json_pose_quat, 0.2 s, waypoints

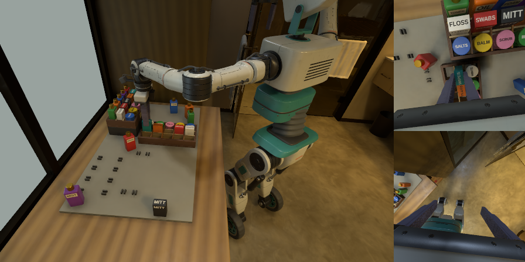R 362 -87 442, 0 0 -100, 0 -100 0, 128. L 297 610 99, 0 0 -100, 81 -59 0, 23. Base. Camera -470 880 664, 64 -47 -61, -55 -83 6
{"right": {"position": [0.362, -0.087, 0.442], "rotation": [0.000, -1.000, 0.000, 0.000], "gripper": 0.128}, "left": {"position": [0.297, 0.610, 0.099], "rotation": [0.001, 0.890, 0.455, 0.000], "gripper": 0.023}, "base": [0.000, 0.000, 0.000]}

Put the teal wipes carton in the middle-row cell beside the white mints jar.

{"left": {"position": [0.297, 0.610, 0.086], "gripper": 0.022}}
